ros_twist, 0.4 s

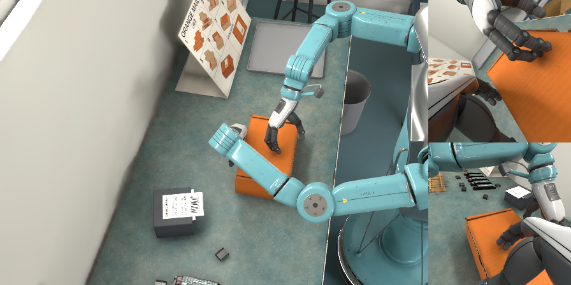R 476 66 908, -39 26 -88, 76 64 -14, 67, tips 15 6 125, 21 88 126, 4 88 125. L 631 101 874, 10 -3 -99, 7 100 -2, 79, tips 15 0 125, 21 -93 126, 4 -94 125. Base. Camera 429 959 2114, 18 -57 -80, -97 -24 -5

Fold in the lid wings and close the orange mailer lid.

right_twist: {linear: {x: 0.010, y: -0.025, z: 0.106}, angular: {x: -0.04, y: -0.18, z: 0.19}}
right_gripper: {position: 0.041}
right_thumb: {thumb_x: 0.000, thumb_y: 0.031, thumb_z: 0.000}
right_index: {index_x: 0.000, index_y: -0.037, index_z: 0.000}
right_middle: {middle_x: 0.002, middle_y: -0.036, middle_z: -0.001}
left_twist: {linear: {x: 0.022, y: 0.053, z: 0.131}, angular: {x: -0.15, y: -0.06, z: 0.23}}
left_gripper: {position: 0.054}
left_thumb: {thumb_x: 0.000, thumb_y: -0.031, thumb_z: 0.000}
left_index: {index_x: 0.000, index_y: 0.033, index_z: -0.001}
left_middle: {middle_x: 0.000, middle_y: 0.038, middle_z: 0.000}
cmd_vel: {linear: {x: 0.000, y: 0.000}, angular: {z: 0.000}}
